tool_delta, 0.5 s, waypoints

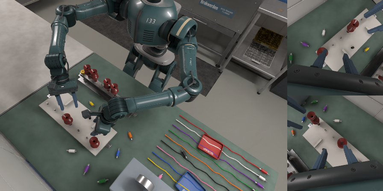R -278 703 408, 15 87 -47, -96 0 -30, 50. L -147 703 308, -49 87 2, 3 -1 100, 50. Base. Camera 834, 7 82 57, 100 -9 0

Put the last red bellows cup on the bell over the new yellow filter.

R516526537497500504500 L496457526503501496500 B500500500
